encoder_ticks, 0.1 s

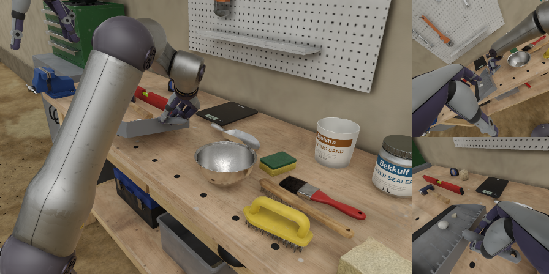R joints -5 22 95 -4 30 34, 578 -203 124, -2 60 -80, 93 -28 -23, 16, tips 19 26 137, 23 60 138, 5 57 137, -11 28 70. L joints -68 13 78 -32 80 41, 319 -36 397, 0 0 -100, -91 41 0, 106, tips 17 12 136, 28 -115 137, 5 -116 138, -18 -116 134. Camera -270 -600 516, 85 28 -44, 31 -95 0
1986,2301,3128,2007,2390,2437,16,19,26,137,23,60,138,5,57,137,-11,28,70,1275,2191,2938,1684,2954,2511,106,17,12,136,28,-115,137,5,-116,138,-18,-116,134

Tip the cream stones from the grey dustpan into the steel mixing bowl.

2006,2252,3122,2040,2428,2396,1,17,67,121,21,39,129,5,40,127,-11,28,71,1275,2191,2938,1684,2954,2511,106,17,12,136,28,-115,137,6,-116,138,-18,-116,134
